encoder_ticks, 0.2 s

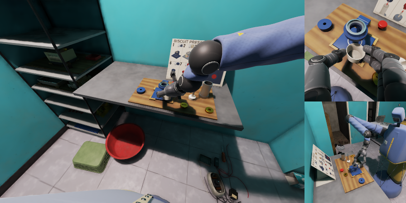R joints 115 20 -102 134 -63 -27 -103, 632 129 70, 55 39 -74, 58 -81 0, 45, tips 0 -36 177, 15 30 178, -15 33 178. Torso joints 470. Base. Camera 134 28 471, 68 27 -68, 37 -93 0
3355,2278,893,3571,1332,1741,877,45,0,-36,177,15,30,178,-15,33,178,470,0,0,2048

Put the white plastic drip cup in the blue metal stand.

3351,2275,893,3563,1335,1740,870,42,0,-34,177,15,31,178,-15,30,178,469,0,0,2048
